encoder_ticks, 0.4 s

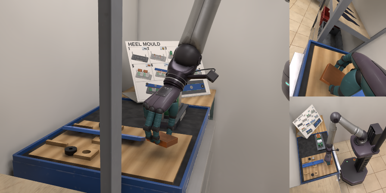R joints 20 51 15 117 -97 -25 22, 442 72 66, 2 1 -100, 40 92 1, 43, tips 15 16 125, 24 74 125, 6 74 125, -10 40 60, -21 39 55. Torso joints 930. Base. Camera 253 762 357, 32 -91 -25, -94 -34 3
2274,2626,2217,3381,942,1758,2298,43,15,16,125,24,74,125,6,74,125,-10,40,60,-21,39,55,930,0,0,2048

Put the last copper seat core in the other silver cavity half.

2220,2450,2155,3415,789,1673,2537,28,18,50,115,22,57,122,5,59,120,-10,41,58,-21,40,52,930,0,0,2048
